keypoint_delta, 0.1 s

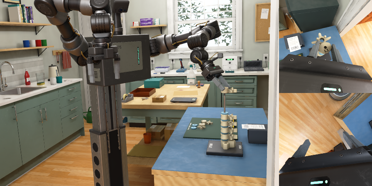R -143 147 1178, 0 100 0, 74 0 67, 110. L 401 257 1445, 48 71 -51, -73 0 -68, 39. Base. Camera 577, -1 18 98, 100 5 0

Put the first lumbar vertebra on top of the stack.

R500500500 L500506500507500507492500494 B500500500
